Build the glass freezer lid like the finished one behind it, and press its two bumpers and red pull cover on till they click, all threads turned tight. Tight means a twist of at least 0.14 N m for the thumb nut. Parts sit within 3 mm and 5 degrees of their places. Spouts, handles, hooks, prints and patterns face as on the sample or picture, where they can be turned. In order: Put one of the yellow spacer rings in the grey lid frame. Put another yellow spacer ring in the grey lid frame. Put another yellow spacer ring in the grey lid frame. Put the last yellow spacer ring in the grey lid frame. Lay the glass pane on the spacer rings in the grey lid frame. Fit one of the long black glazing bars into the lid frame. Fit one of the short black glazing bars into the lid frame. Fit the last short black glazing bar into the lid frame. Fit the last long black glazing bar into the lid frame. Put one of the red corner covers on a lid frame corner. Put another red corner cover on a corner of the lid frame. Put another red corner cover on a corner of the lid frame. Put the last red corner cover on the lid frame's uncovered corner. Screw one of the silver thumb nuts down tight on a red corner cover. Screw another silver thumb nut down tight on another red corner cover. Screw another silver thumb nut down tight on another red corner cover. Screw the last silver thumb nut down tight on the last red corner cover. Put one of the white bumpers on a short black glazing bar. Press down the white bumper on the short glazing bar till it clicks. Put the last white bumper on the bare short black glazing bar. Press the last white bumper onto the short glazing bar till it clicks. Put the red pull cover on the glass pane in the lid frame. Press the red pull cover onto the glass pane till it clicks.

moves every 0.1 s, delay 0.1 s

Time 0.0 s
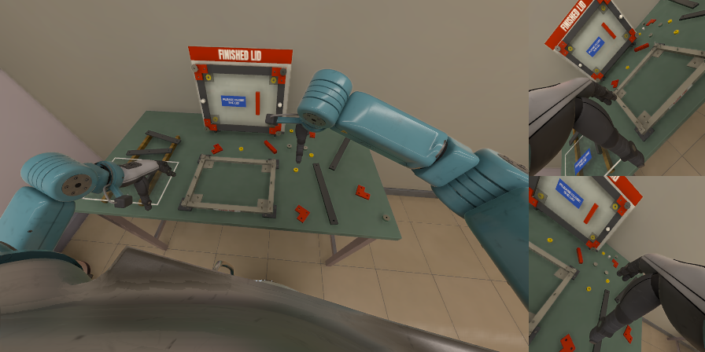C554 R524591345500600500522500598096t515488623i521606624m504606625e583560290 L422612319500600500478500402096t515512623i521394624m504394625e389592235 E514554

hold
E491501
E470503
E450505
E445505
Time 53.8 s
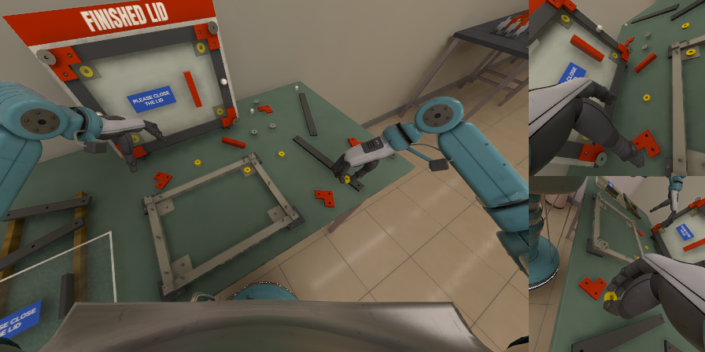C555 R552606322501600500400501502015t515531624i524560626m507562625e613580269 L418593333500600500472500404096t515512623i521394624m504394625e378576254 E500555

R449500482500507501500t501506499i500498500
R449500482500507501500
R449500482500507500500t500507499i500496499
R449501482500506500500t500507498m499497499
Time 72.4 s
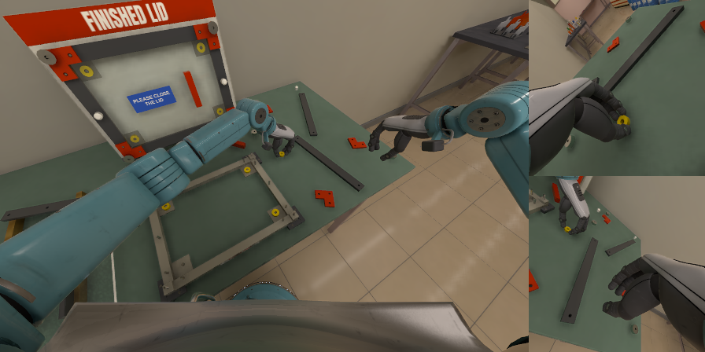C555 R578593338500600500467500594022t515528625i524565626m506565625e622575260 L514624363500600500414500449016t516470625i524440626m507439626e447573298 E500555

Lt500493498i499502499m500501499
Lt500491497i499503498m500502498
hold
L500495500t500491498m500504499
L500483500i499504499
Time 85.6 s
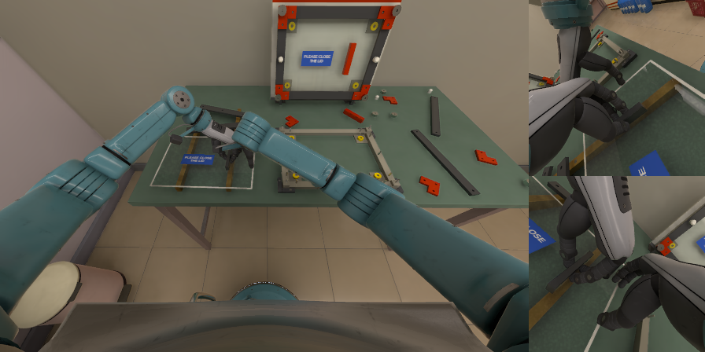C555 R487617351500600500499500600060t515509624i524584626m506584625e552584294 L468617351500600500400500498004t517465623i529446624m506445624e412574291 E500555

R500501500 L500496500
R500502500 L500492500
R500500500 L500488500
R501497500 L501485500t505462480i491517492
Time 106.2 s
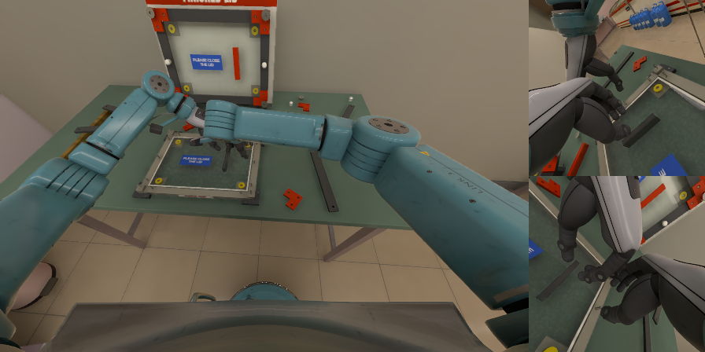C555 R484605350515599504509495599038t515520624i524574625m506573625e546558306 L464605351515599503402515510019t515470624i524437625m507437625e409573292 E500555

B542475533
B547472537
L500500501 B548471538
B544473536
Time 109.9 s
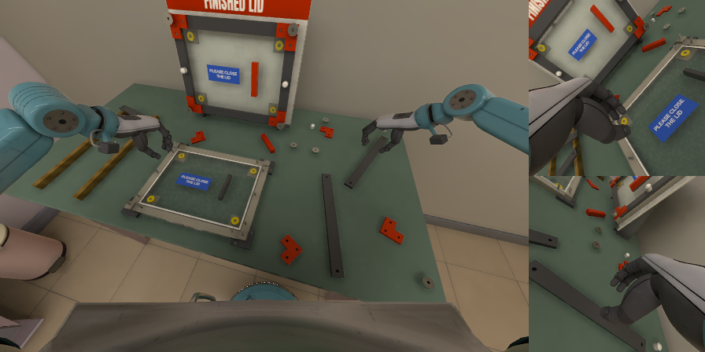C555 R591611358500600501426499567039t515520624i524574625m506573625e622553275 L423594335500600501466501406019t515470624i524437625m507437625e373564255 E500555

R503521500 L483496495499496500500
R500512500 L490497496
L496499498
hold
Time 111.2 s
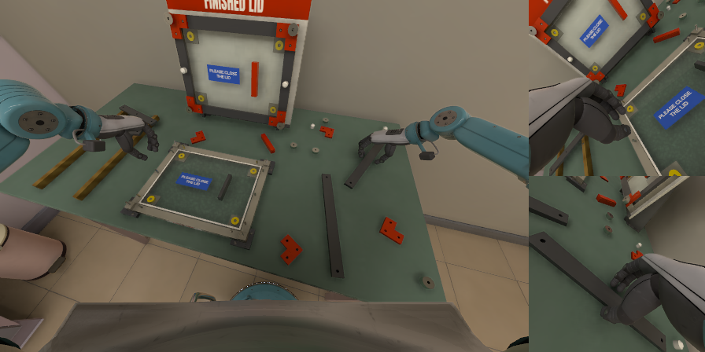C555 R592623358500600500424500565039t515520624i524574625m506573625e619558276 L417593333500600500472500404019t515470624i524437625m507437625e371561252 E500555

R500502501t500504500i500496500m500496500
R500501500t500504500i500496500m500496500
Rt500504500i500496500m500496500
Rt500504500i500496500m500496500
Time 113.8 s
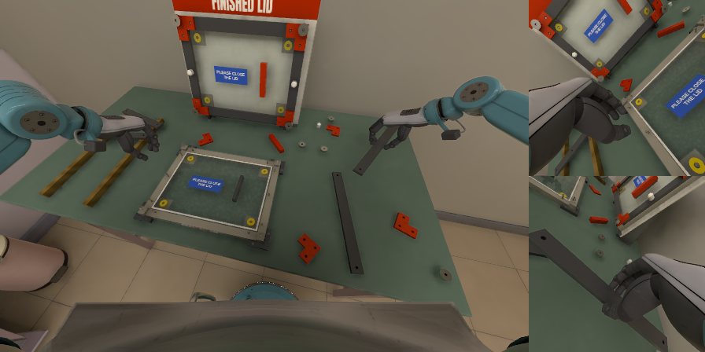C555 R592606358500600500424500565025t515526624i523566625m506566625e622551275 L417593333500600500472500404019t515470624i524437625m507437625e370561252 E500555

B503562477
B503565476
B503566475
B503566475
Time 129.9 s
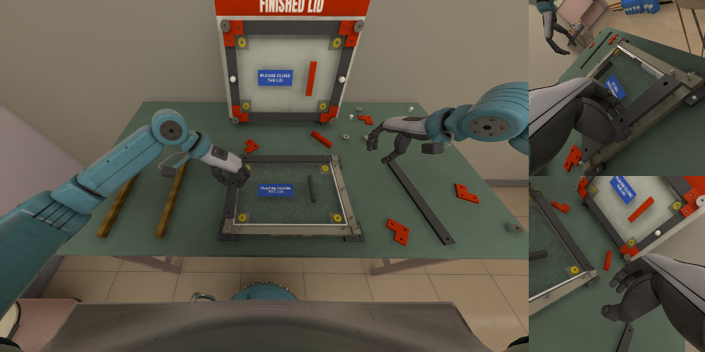C555 R577594337500600501467499594034t515522625i524571625m506571625e632544257 L474614322501600500400501499025t514472624i524432625m506432625e399582278 E500555

hold
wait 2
L499501500500499500500
L498502499501498500500
L498503499
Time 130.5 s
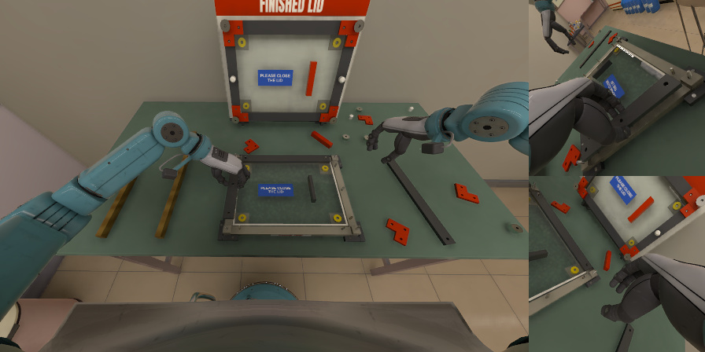C555 R577594337500600501467499594034t515522625i524571625m506571625e632544257 L474615322501600501400501498025t514472624i524432625m506432625e399582277 E500555

L499505499
L500506500
L500506500
L500506500
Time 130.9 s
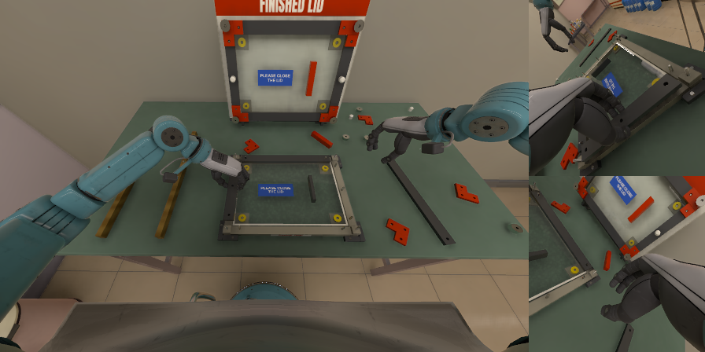C555 R577594337500600501467499594034t515522625i524571625m506571625e632544257 L474617322501600501400501497025t514472624i524432625m506432625e398583277 E500555

L500506500
L500506500
L500505500
L500505500m500506497
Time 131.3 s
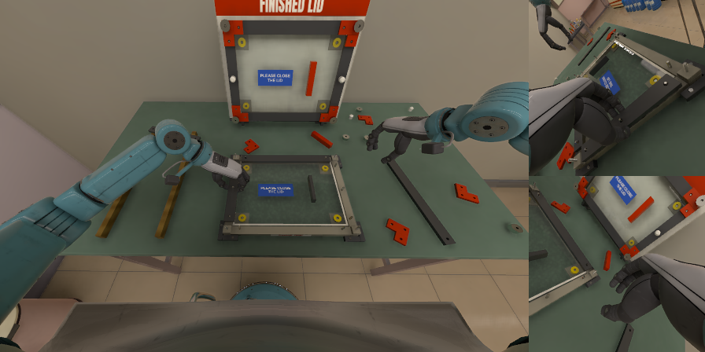C555 R577594337500600501467499594034t515522625i524571625m506571625e632544257 L474620322501600501400501497025t514472624i524432625m506432625e399584276 E500555

L500505500
L500504500
hold
hold
L500500500500500500500
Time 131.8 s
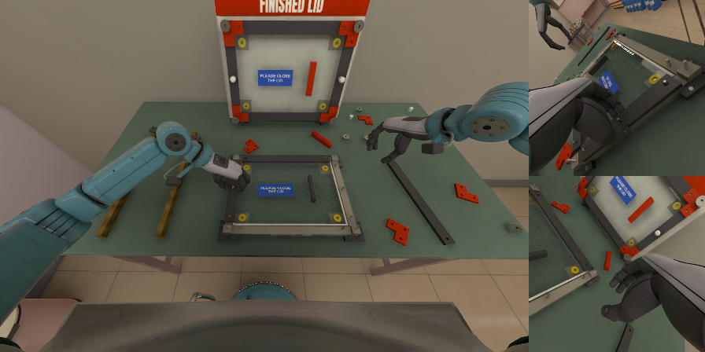C555 R577594337500600501467499594034t515522625i524571625m506571625e632544257 L474620322501600501400501497025t514473624i524433625m506432624e399584276 E500555

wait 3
L500500500
hold
Lt502488497
hold
Lt502491498i499504499m500504499
Lt500497500i500501500m500501500
Lt499500500i500499500m500499500
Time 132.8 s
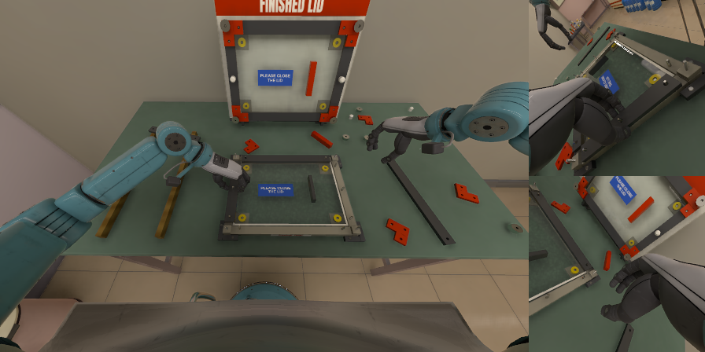C555 R577594337500600501467499594034t515522625i524571625m506571625e632544257 L474620322501600501400501497025t515473624i523432625m506432624e399584276 E500555

Lt500501500i500499500m500499500
Lt500502500i500498500m500498500
Lt500502500i500498500m500498500
Lt500503500i500497500m500497500
Lt500502500m500499500
Li500498500
hold
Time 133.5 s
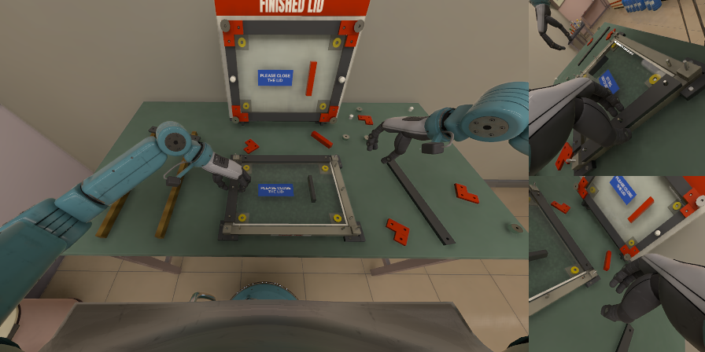C555 R577594337500600501467499594034t515522625i524571625m506571625e632544257 L474620322501600501400501497034t514477624i524428625m507428625e399584276 E500555

L500498500i500499500
L500490500m500501500
L498479502500498500500t500502500m500499500
L492471508500492500500t501503500
L485468514500486500500m500498500
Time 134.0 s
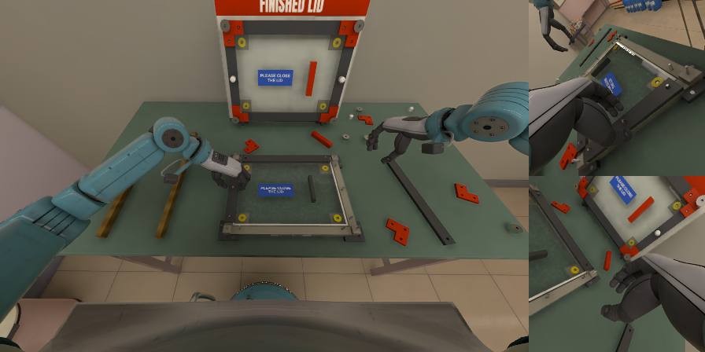C555 R577594337500600501467499594034t515522625i524571625m506571625e632544257 L473614323501600501400501495035t514478624i524427625m507428625e397581277 E500555

L477476522500483500500
L471488528499481500500i500499500
L467496531499481500500
L467499531500482500500
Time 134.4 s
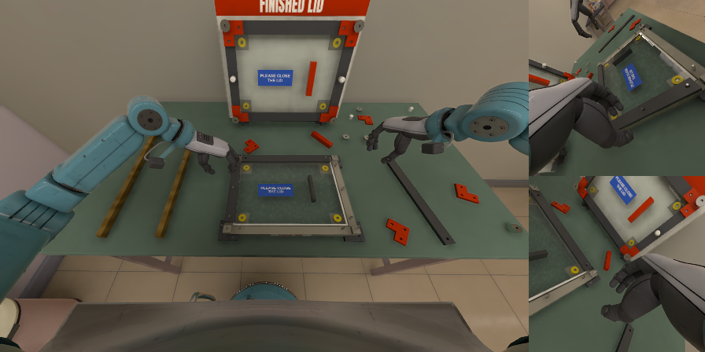C555 R577594337500600501467499594034t515522625i524571625m506571625e632544257 L463606332501600501405501470038t515480624i524427625m507427625e393577276 E500555

L467500531500482501500
L468500531500482501500
L468500532500481500500
L467500532500481500500
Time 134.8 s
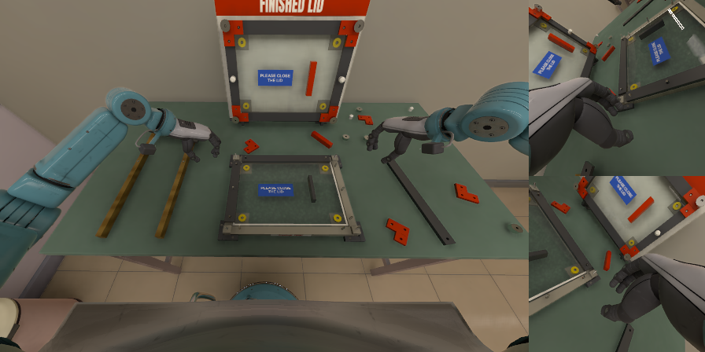C555 R577594337500600501467499594034t515522625i524571625m506571625e632544257 L450606344500600500414500449038t515480624i524426625m507427625e391575275 E500555

L467500531501482500500
L467500531501482501500
L468500531500482501500
L468500531500482500500
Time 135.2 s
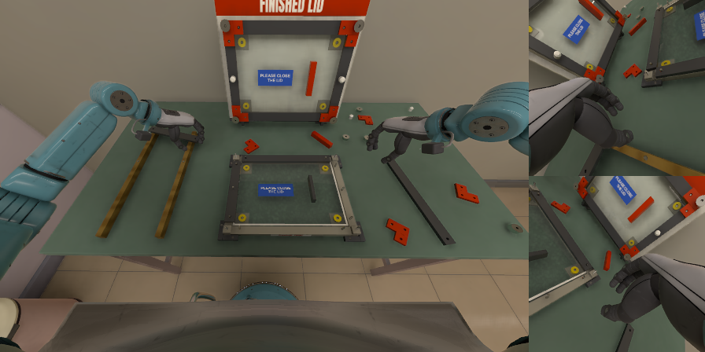C555 R577594337500600501467499594034t515522625i524571625m506571625e632544257 L434606358500600500434500425038t515480624i524426625m507427625e391573278 E500555

L468500531500481500500
L467500531500481501500
L468501531501482501500
L468503531501483500500
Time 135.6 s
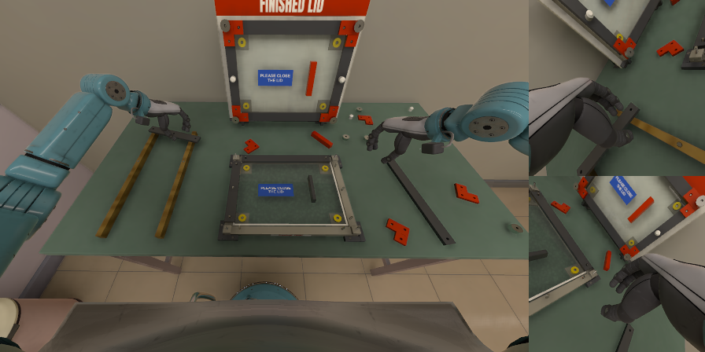C555 R577594337500600501467499594034t515522625i524571625m506571625e632544257 L422606370500600499453500412038t515480624i524426625m507427625e393571281 E500555

L472508527501486500500
L478514521500491501500
L487518513500496501500
L495518506
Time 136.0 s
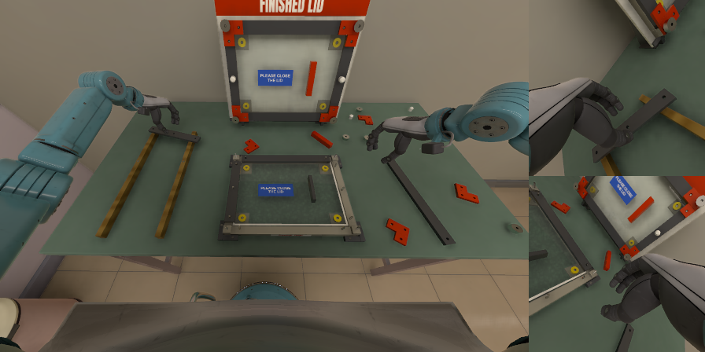C555 R577594337500600501467499594034t515522625i524571625m506571625e632544257 L409610381501600499472499404038t515480624i524426625m507427625e400567288 E500555

L499512501
hold
hold
hold
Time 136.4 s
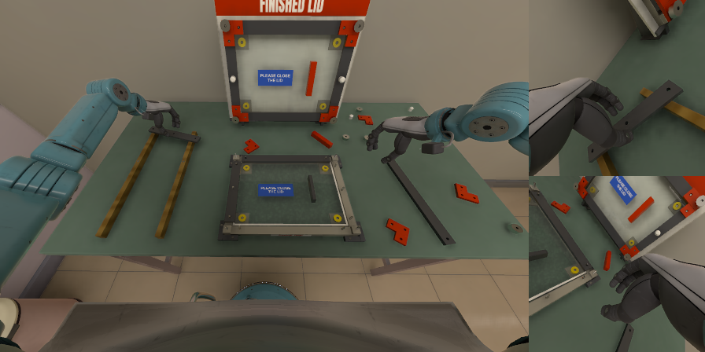C555 R577594337500600501467499594034t515522625i524571625m506571625e632544257 L409614382500600500473500404038t515480624i524426625m507427625e401568288 E500555

L500503501
L500506502
L500508501
L500509500
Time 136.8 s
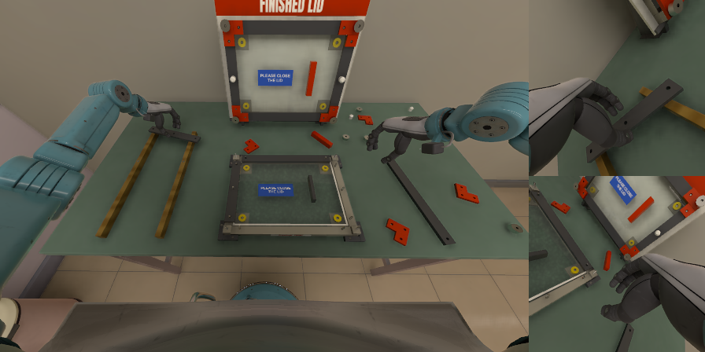C555 R577594337500600501467499594034t515522625i524571625m506571625e632544257 L409616382500600500473500404038t515480624i524426625m507427625e401568289 E500555

L500507500
L500504501t500497500i500502500m500502500
L500502500t500495500i500504500m500504500
L500502500
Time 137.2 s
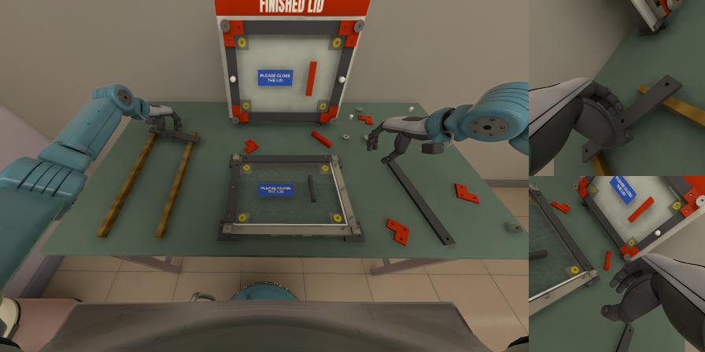C555 R577594337500600501467499594034t515522625i524571625m506571625e632544257 L409618382500600500473500404034t515477624i524428625m507429625e402569289 E500555

Lt500496500i500504500m500504500
Lt500496500i500504500m500504500
hold
Lt500501500i500499500m500499500
Lt500495499i500501500m500501500
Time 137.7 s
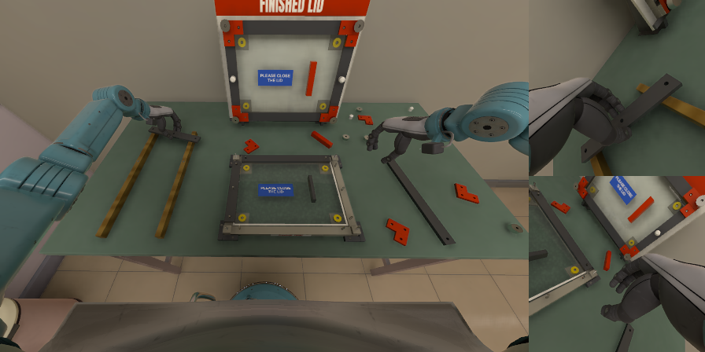C555 R577594337500600501467499594034t515522625i524571625m506571625e632544257 L409619383500600500473500404028t515475625i524431625m507431625e402569289 E500555

Lt501490497i499503499m500504498
Lt501487497i499506499m500506498
L500495500
L500486500m499506498
L500479500
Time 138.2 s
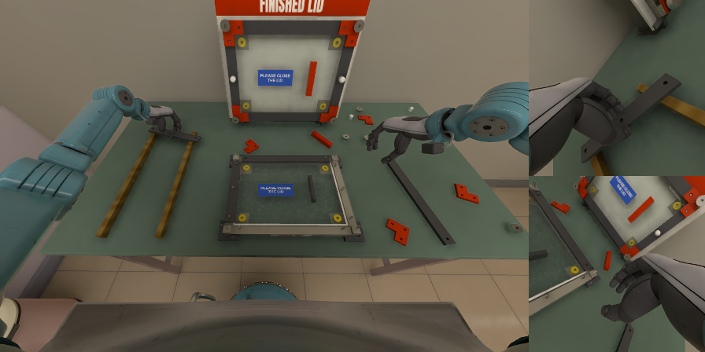C555 R577594337500600501467499594034t515522625i524571625m506571625e632544257 L409617382500600500473500404025t515472624i523432625m507432625e402569289 E500555

L500476500i500506498
L500477500
L500481500
L500488500
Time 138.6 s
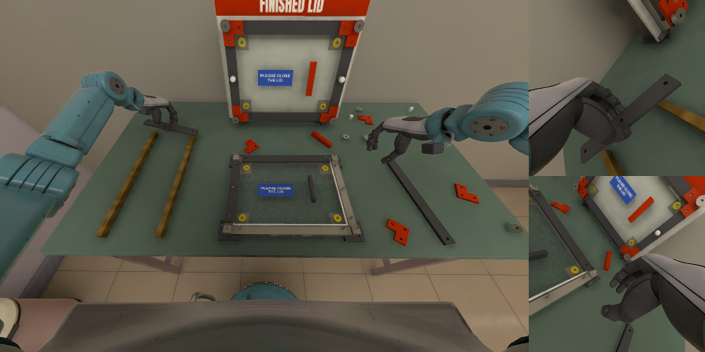C555 R577594337500600501467499594034t515522625i524571625m506571625e632544257 L409608383500600500473500404025t515473624i524432625m506432625e400566289 E500555

L500495500
hold
hold
B499498500
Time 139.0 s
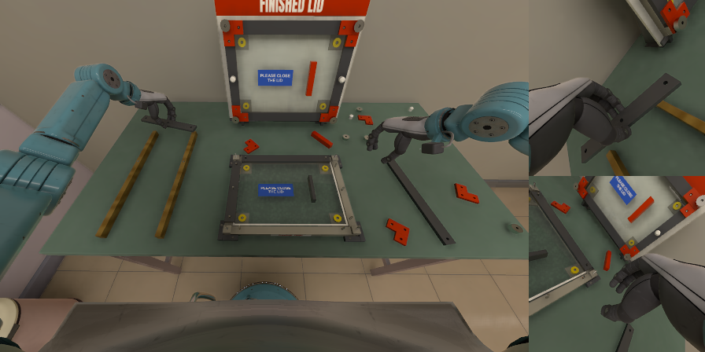C555 R577594337500600501467499594034t515522625i524571625m506571625e632544257 L409606382500600500473500404025t515473624i524432625m506432625e400565289 E500555

B497492500
B495482500
B492473499
B489464499
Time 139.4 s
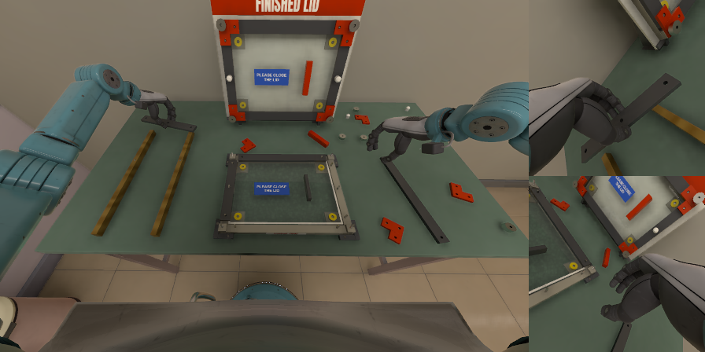C555 R578593337500600500467499594034t515522625i524571625m506571625e632544257 L409606382500600500473500404025t515473624i524432625m506432625e400565289 E500555

B487457499
B485450500
B484445500
B482440499
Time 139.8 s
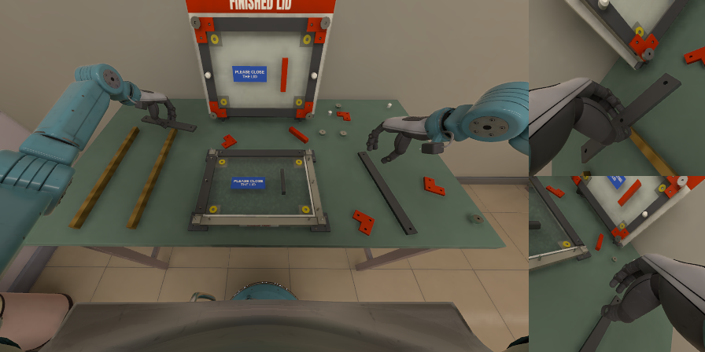C555 R578593337500600501467499594034t515522625i524571625m506571625e632544257 L409606382500600500473500404025t515473624i524432625m506432625e400565289 E500555

B481437499
B481436499
B481436499
B481437499
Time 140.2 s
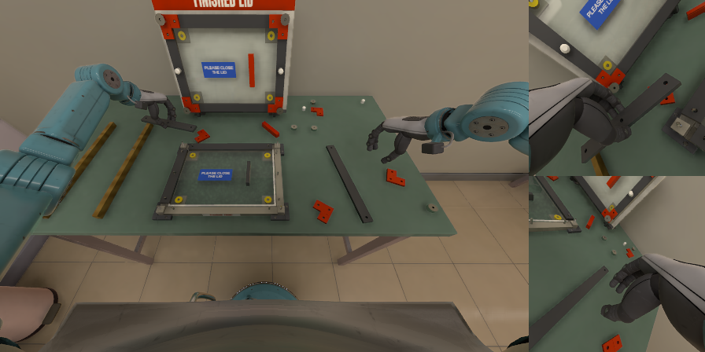C555 R577594337500600501467499594034t515522625i524571625m506571625e632544257 L409606382500600500473500404025t515473624i524432625m506432625e400565289 E500555

B481439499
B482443499
B484448499
L499500500 B487454499
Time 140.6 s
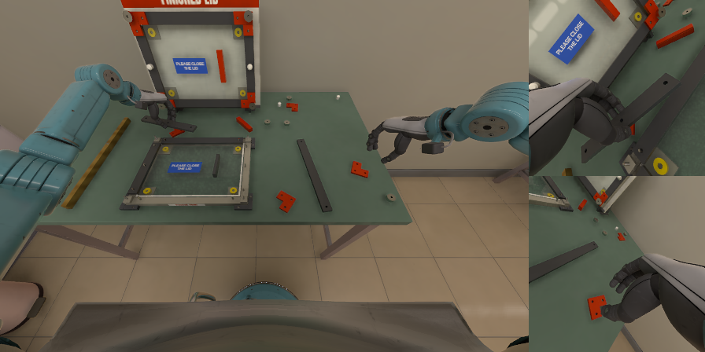C555 R577594337499600501467499594034t515522625i524571625m506571625e632544257 L409606383500600500473500404025t515473624i524432625m506432625e400565289 E500555

B489461500
B491468500
B493477500
B495486500
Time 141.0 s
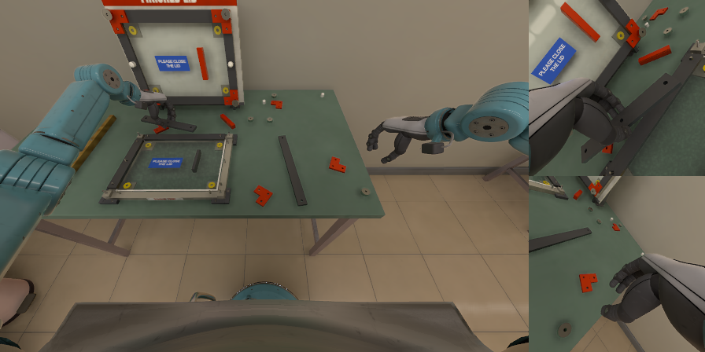C555 R577594337499600501467499594034t515522625i524571625m506571625e631544257 L408606382500600500473500404025t515473624i524432625m506432625e399565289 E500555

Lt500489497m500506498
hold
hold
hold
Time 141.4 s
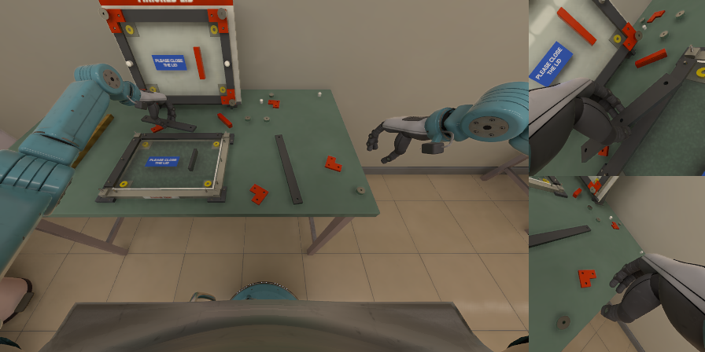C555 R578594337500600501467499594034t515522625i524571625m506571625e632544257 L409606382500600500473500404025t515473624i524433625m506432625e400565289 E500555

hold
L510499494500502500500
L519500488500506500500
L523500484500511500500
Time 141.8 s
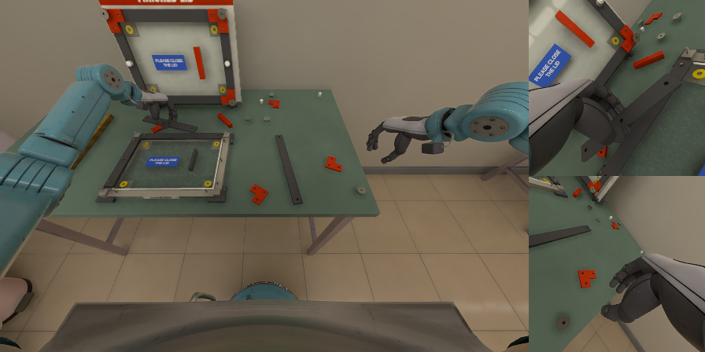C555 R577594337500600501467499594034t515522625i524571625m506571625e632544257 L411606381500600500471500404025t515473624i524433625m506432625e399566288 E500555

L524499484500516500500
L525500484500519500500
L525500485499519499500
L524500484499519499500
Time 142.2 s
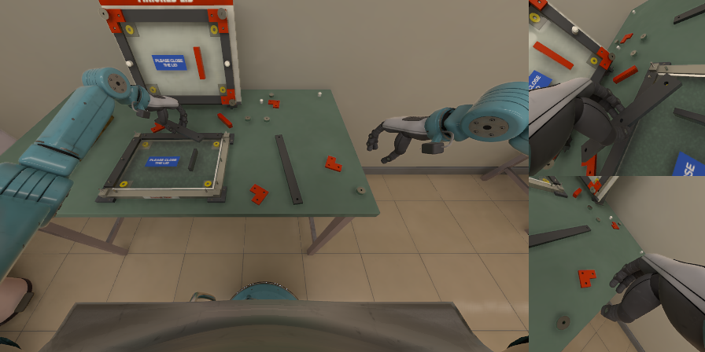C555 R577594337500600501467499594034t515522625i524571625m506571625e632544257 L423606374500600500446500416025t515473624i524433625m506432625e398570285 E500555

L525499484500519500500
L525500484500519500500
L525500485499519500500
L524500485499519500500
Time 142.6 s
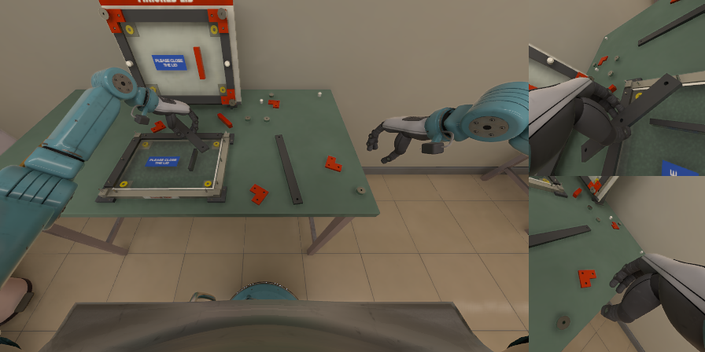C555 R577594337500600501467499594034t515522625i524571625m506571625e632544257 L433606367500600500425500434025t515473624i524433625m506432625e399571285 E500555

L524500485500519499500
L524500484500519499500
L524500484500518500500
L524500485500518500500
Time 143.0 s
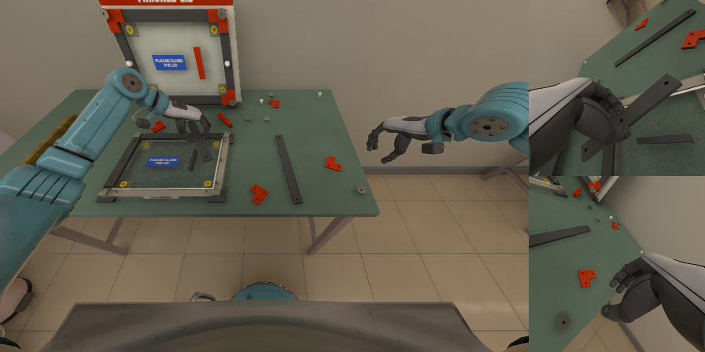C555 R577594337500600501467499594034t515522625i524571625m506571625e632544257 L444606361500600500410500457025t515473624i524433625m506432625e401572287 E500555

L525500485499519500500
L525501484499519500500
L524503485500518500500
L522508486500517500500
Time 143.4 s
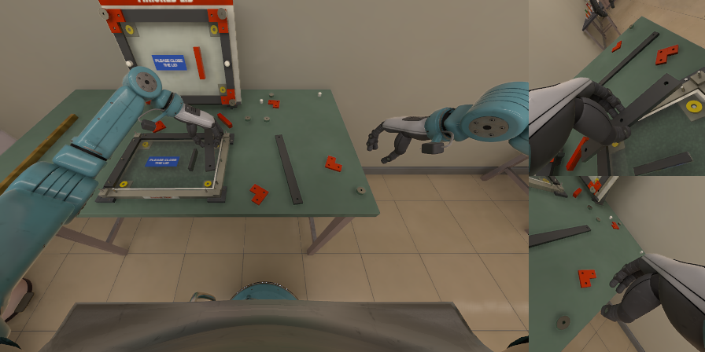C555 R577594337500600501467499594034t515522625i524571625m506571625e632544257 L454606354500600500401500483025t515473624i524433625m506432625e406573289 E500555

L519514488500516500500
L512518492499510500500
L505518496
L501512499
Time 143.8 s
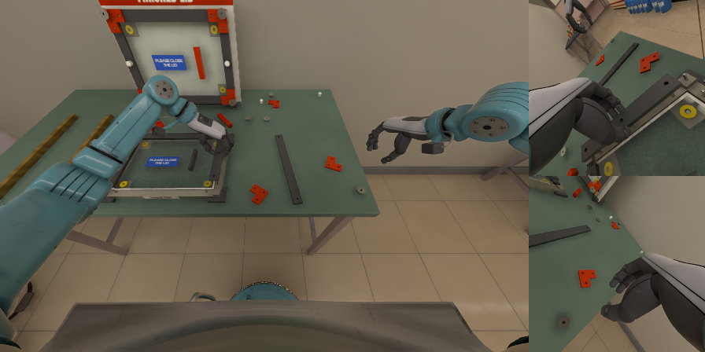C555 R577594337500600501467499594034t515522625i524571625m506571625e632544257 L460613351500600499400500498025t515473624i524433625m506432625e410575290 E500555

hold
hold
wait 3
L499499500
hold
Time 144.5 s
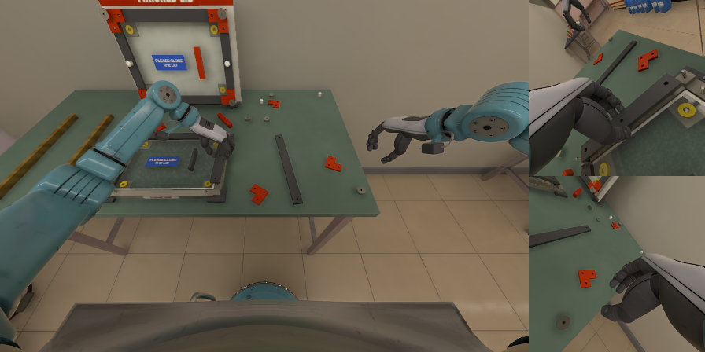C555 R577594337500600501467499594034t515522625i524571625m506571625e632544257 L460614351500600499400500498025t515473624i524433625m506432625e410576289 E500555

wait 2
L500501501501500500500
L500503501
L500504501501499500500t502488497i499505499
L500505500
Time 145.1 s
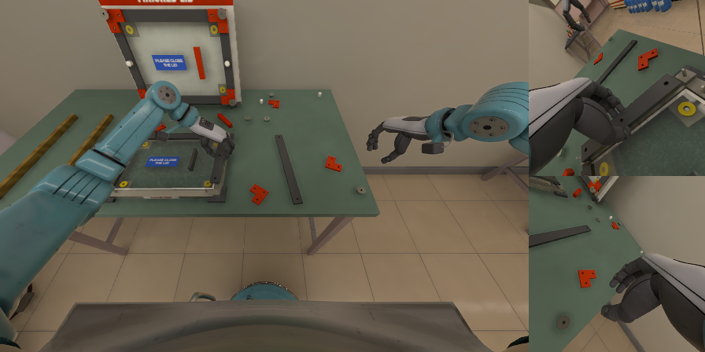C555 R577594337500600501467499594034t515522625i524571625m506571625e632544257 L460615351500600500400500498025t515473624i524433625m506432625e410576289 E500555

L500506500
L500506500
L500506500
L500508499
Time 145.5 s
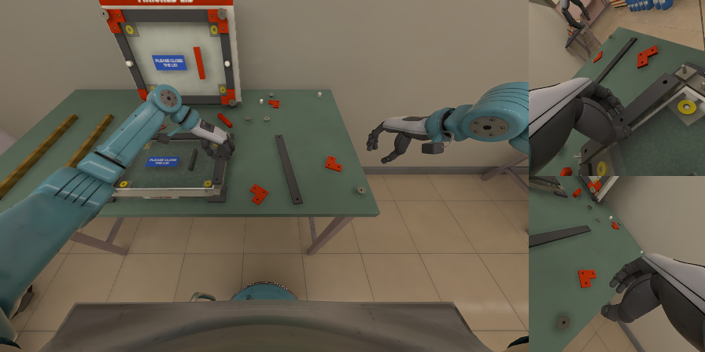C555 R577593337500600501467499594034t515522625i524571625m506571625e632544257 L460617352500600501400500497025t516473624i524432625m506433624e410577289 E500555

L500500500
hold
hold
hold
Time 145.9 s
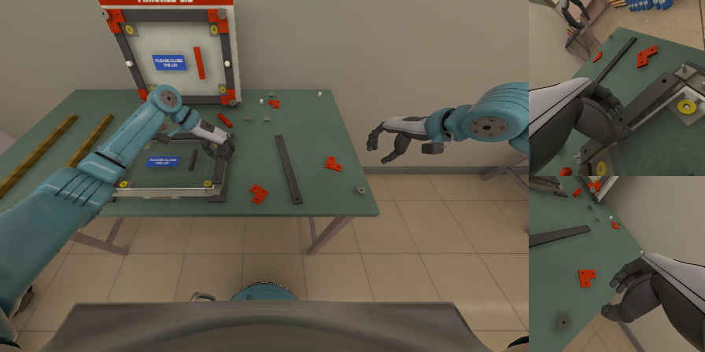C555 R577594337500600500467499594034t515522625i524571625m506571625e632544257 L460617351500600501400500497025t516473624i524432625m506433624e410577289 E500555

hold
hold
L499496500
L499493499t500489497i499506499
L499494500
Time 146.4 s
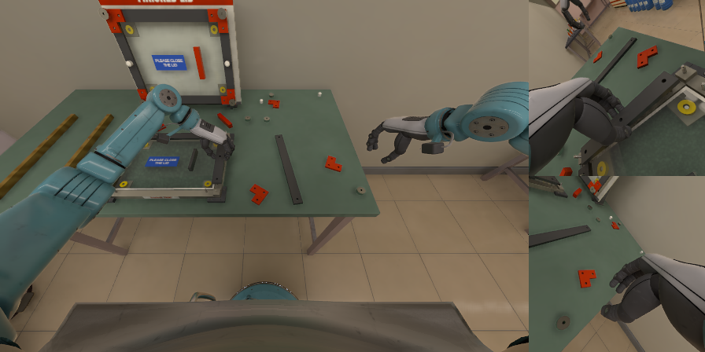C555 R577594337500600501467499594034t515522625i524571625m506571625e632544257 L459615351500600501400500497025t516473624i524432625m506433624e409576289 E500555

L500498500
hold
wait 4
L501500500
hold
